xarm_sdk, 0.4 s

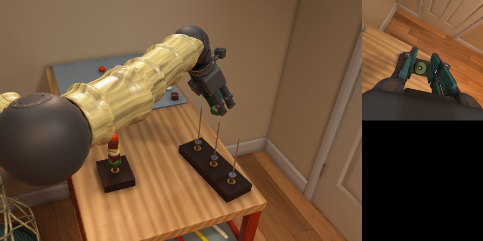R 797 -330 238, 51 8 -86, 15 -99 -1, 33. Base. Camera 305 -1060 803, 37 72 -59, 90 -42 5
arm.set_servo_cartesian([797.1, -330.3, 238.4, -179.6, -30.9, 8.3])
arm.set_gripper_position(250)
base.move(0.0, 0.0, 0.0)

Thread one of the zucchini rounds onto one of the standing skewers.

arm.set_servo_cartesian([798.8, -348.2, 226.8, -179.9, -30.9, 8.3])
arm.set_gripper_position(202)
